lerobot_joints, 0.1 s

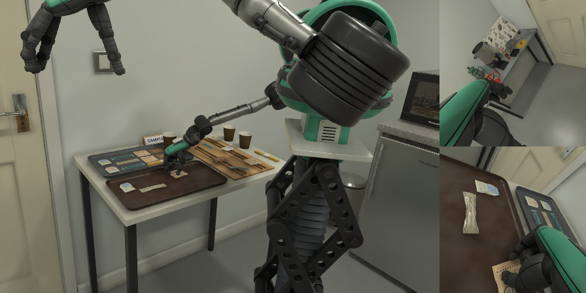R joints 9 45 -39 93 20 -40 37, 449 -249 21, 1 2 -100, 99 11 1, 8, tips 15 30 125, 15 64 125, 7 43 74, -10 40 66, -21 39 58. L joints 65 82 -36 113 72 -90 40, 441 395 501, 1 0 -100, -96 -26 -1, 96, tips 15 12 123, 21 -106 124, 4 -106 125, -13 -107 122, -28 -104 102. Torso joints 416. Base. Camera 170 878 576, 9 -93 -35, -99 -12 7
{"right_j1.pos": 9.2, "right_j2.pos": 45.2, "right_j3.pos": -38.9, "right_j4.pos": 93.1, "right_j5.pos": 20.5, "right_j6.pos": -40.3, "right_j7.pos": 36.6, "right_grip.pos": 9, "right_thumb_x.pos": 14.8, "right_thumb_y.pos": 29.8, "right_thumb_z.pos": 124.5, "right_index_x.pos": 15.3, "right_index_y.pos": 63.6, "right_index_z.pos": 125.1, "right_middle_x.pos": 6.6, "right_middle_y.pos": 42.9, "right_middle_z.pos": 73.6, "right_ring_x.pos": -9.5, "right_ring_y.pos": 40.5, "right_ring_z.pos": 65.9, "right_little_x.pos": -21.0, "right_little_y.pos": 39.5, "right_little_z.pos": 58.4, "left_j1.pos": 65.0, "left_j2.pos": 81.8, "left_j3.pos": -36.0, "left_j4.pos": 113.2, "left_j5.pos": 72.2, "left_j6.pos": -90.5, "left_j7.pos": 40.3, "left_grip.pos": 100, "left_thumb_x.pos": 15.1, "left_thumb_y.pos": 12.0, "left_thumb_z.pos": 123.1, "left_index_x.pos": 21.1, "left_index_y.pos": -105.7, "left_index_z.pos": 124.2, "left_middle_x.pos": 4.0, "left_middle_y.pos": -106.2, "left_middle_z.pos": 125.3, "left_ring_x.pos": -12.5, "left_ring_y.pos": -106.9, "left_ring_z.pos": 121.5, "left_little_x.pos": -28.1, "left_little_y.pos": -104.4, "left_little_z.pos": 102.2, "t1.pos": 415.9, "forward.pos": 0.0, "left.pos": 0.0, "turn_left.pos": 0.0}

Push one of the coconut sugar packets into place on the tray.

{"right_j1.pos": 8.8, "right_j2.pos": 39.6, "right_j3.pos": -36.6, "right_j4.pos": 92.6, "right_j5.pos": 12.4, "right_j6.pos": -46.5, "right_j7.pos": 43.5, "right_grip.pos": 10, "right_thumb_x.pos": 15.2, "right_thumb_y.pos": 29.7, "right_thumb_z.pos": 124.3, "right_index_x.pos": 15.1, "right_index_y.pos": 64.0, "right_index_z.pos": 125.1, "right_middle_x.pos": 6.6, "right_middle_y.pos": 43.3, "right_middle_z.pos": 74.5, "right_ring_x.pos": -9.5, "right_ring_y.pos": 39.9, "right_ring_z.pos": 66.3, "right_little_x.pos": -21.0, "right_little_y.pos": 39.5, "right_little_z.pos": 59.8, "left_j1.pos": 65.0, "left_j2.pos": 81.8, "left_j3.pos": -36.0, "left_j4.pos": 113.2, "left_j5.pos": 72.2, "left_j6.pos": -90.5, "left_j7.pos": 40.2, "left_grip.pos": 100, "left_thumb_x.pos": 15.1, "left_thumb_y.pos": 12.0, "left_thumb_z.pos": 123.1, "left_index_x.pos": 21.1, "left_index_y.pos": -105.7, "left_index_z.pos": 124.2, "left_middle_x.pos": 4.0, "left_middle_y.pos": -106.2, "left_middle_z.pos": 125.3, "left_ring_x.pos": -12.5, "left_ring_y.pos": -106.9, "left_ring_z.pos": 121.5, "left_little_x.pos": -28.1, "left_little_y.pos": -104.4, "left_little_z.pos": 102.2, "t1.pos": 415.9, "forward.pos": 0.0, "left.pos": -0.1, "turn_left.pos": 0.0}
